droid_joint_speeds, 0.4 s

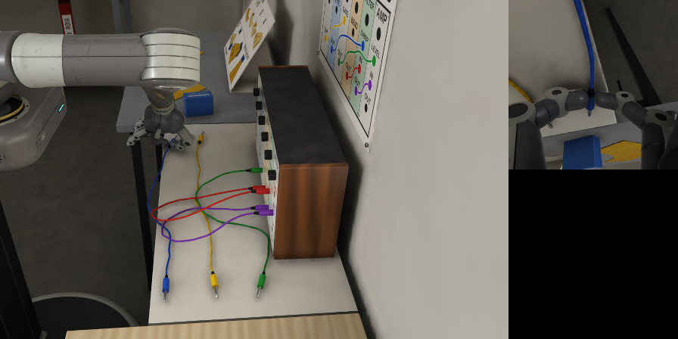R joints 15 81 61 125 -123 46 -60, 359 374 11, -1 38 -92, -97 23 11, 6, tips 0 -18 159, 30 113 166, 0 11 161, -30 113 166. Torso joints 838. Camera 563 -949 835, 3 82 -57, 100 -2 3

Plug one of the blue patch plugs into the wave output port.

[0.15, -0.22, 0.20, 0.14, 0.15, 0.10, 0.18, 1.00, 0.000, 0.003, -0.002, 0.000, -0.005, 0.004, 0.000, -0.008, -0.008, 0.000, -0.010, 0.006, 0.000]
